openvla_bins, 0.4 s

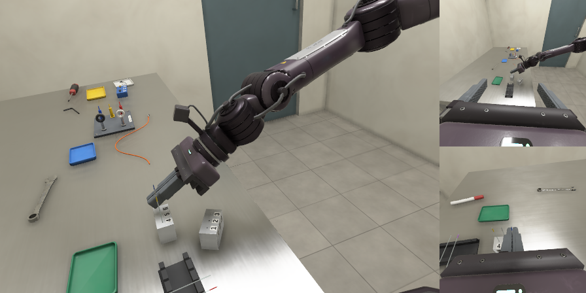R -117 96 530, -74 67 6, -33 -44 84, 0. L 88 54 40, -43 -18 88, 90 -20 40, 110. Camera 397, -9 -87 -49

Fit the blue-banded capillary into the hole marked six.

128 129 128 128 128 128 17 128 128 128 128 128 128 255
